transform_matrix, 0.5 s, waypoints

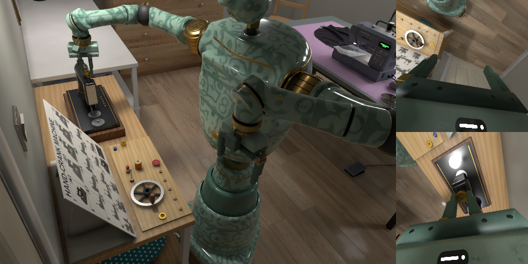R 391 -553 293, 2 0 -100, 91 -42 1, 23. L 338 258 381, 0 0 -100, 0 100 0, 110. Base. Camera 802 599 940, -53 -57 -63, -77 64 7
right matrix: 0.423 0.906 0.017 0.391 0.906 -0.424 0.004 -0.553 0.011 0.013 -1.000 0.293; gripper: 0.023
left matrix: -1.000 0.000 0.005 0.338 0.000 1.000 0.000 0.258 -0.005 0.000 -1.000 0.381; gripper: 0.110
base: 0.000 0.000 0.000

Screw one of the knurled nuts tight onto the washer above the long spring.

right matrix: -0.025 1.000 0.019 0.391 1.000 0.025 0.000 -0.553 0.000 0.019 -1.000 0.293; gripper: 0.038
left matrix: -1.000 -0.001 0.000 0.338 -0.001 1.000 0.000 0.258 0.000 0.000 -1.000 0.381
base: 0.000 0.000 -0.001
